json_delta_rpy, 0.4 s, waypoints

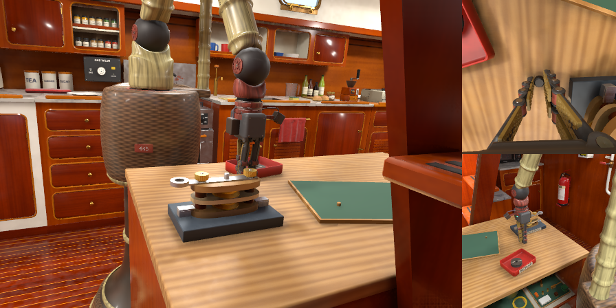R 528 296 22, 0 -1 -100, 95 31 0, 18. Base. Camera 1246 190 285, -96 10 -25, 9 99 6

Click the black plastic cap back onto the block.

{"arm": {"position": {"x": 30.5, "y": -10.8, "z": 83.6}, "rotation": {"roll": 0.1, "pitch": -0.1, "yaw": 0.0}, "grip": 0.00}, "base": {"forward": 0.1, "left": 0.0, "turn_left": 0.0}}
